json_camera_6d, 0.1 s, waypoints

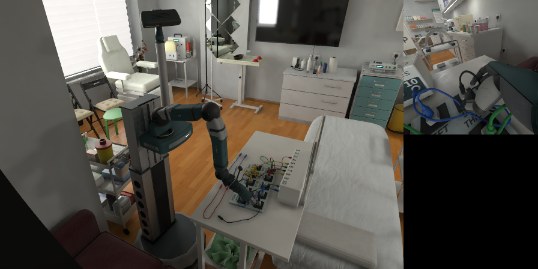R 296 355 1411, 74 49 46, 22 48 -85, 11, tips 18 28 107, 18 66 108, 6 43 74. Base. Camera 1915, -3 -87 -49
{"arm": {"position": [0.296, 0.355, 1.411], "rotation": [0.634, -0.731, -0.250, 0.217, 0.479, -0.851], "gripper": 0.011, "thumb": [0.018, 0.028, 0.107], "index": [0.018, 0.066, 0.108], "middle": [0.006, 0.043, 0.074]}, "base": [0.000, 0.000, 0.000]}

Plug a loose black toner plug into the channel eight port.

{"arm": {"position": [0.302, 0.355, 1.412], "rotation": [0.634, -0.732, -0.250, 0.218, 0.479, -0.850], "gripper": 0.011, "thumb": [0.018, 0.028, 0.107], "index": [0.018, 0.065, 0.108], "middle": [0.006, 0.043, 0.074]}, "base": [0.000, 0.000, 0.000]}
